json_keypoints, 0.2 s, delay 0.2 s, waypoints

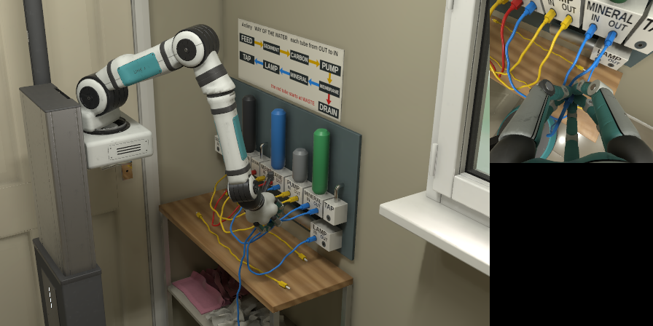R 461 -288 1006, 62 35 -70, -22 -77 -59, 8, tips 0 -10 143, 13 -4 145, 6 9 143, -8 13 145, -14 -7 145. Base. Camera -578 -1834 1956, 48 79 -38, 85 -52 -1
{"arm": {"points": [386.2, -330.2, 1090.3, 464.0, -276.6, 1014.9, 457.6, -298.6, 998.1], "thumb": [0.0, -10.3, 142.7], "index": [13.0, -4.3, 145.0], "middle": [5.7, 9.2, 143.1], "ring": [-7.9, 13.3, 145.5], "little": [-13.9, -6.8, 145.1]}, "base": [0.0, 0.0, 0.000]}

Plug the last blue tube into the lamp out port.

{"arm": {"points": [440.0, -363.8, 1018.5, 529.4, -318.0, 948.6, 518.1, -358.0, 924.4], "thumb": [0.0, 7.7, 130.7], "index": [-14.0, 7.7, 122.0], "middle": [-12.2, -24.7, 105.2], "ring": [4.2, -29.5, 104.5], "little": [15.0, 27.4, 108.1]}}
